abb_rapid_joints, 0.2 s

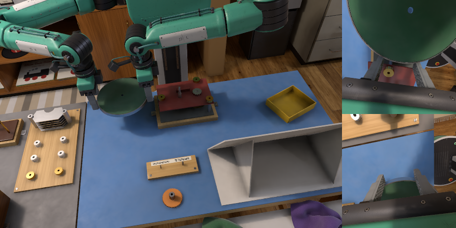R joints 88 67 -85 127 90 -93 -31, 452 -306 113, 0 -1 -100, -100 -1 0, 61. L joints 100 2 -98 99 99 -82 8, 449 -120 114, 0 3 -100, -100 -2 0, 61. Torso joints 590. Base. Camera 1145 -76 784, -65 2 -76, 12 99 -7
T_ROB_R: MoveAbsJ [87.7,67.1,-84.9,127.1,90.3,-93.4,-30.9], vmax, fine, tool0;
T_ROB_R: g_MoveTo 60.6;
T_ROB_L: MoveAbsJ [100.4,1.8,-97.9,99.5,99.1,-82.4,7.5], vmax, fine, tool0;
T_ROB_L: g_MoveTo 60.6;
Set_torso [590.0];
Set_base [0.0,0.0,0.0];

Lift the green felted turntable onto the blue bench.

T_ROB_R: MoveAbsJ [84.6,70.7,-86.4,126.5,87.7,-90.2,-35.6], vmax, fine, tool0;
T_ROB_R: g_MoveTo 60.3;
T_ROB_L: MoveAbsJ [98.1,-2.7,-99.7,95.6,96.6,-79.4,8.4], vmax, fine, tool0;
T_ROB_L: g_MoveTo 60.3;
Set_torso [588.5];
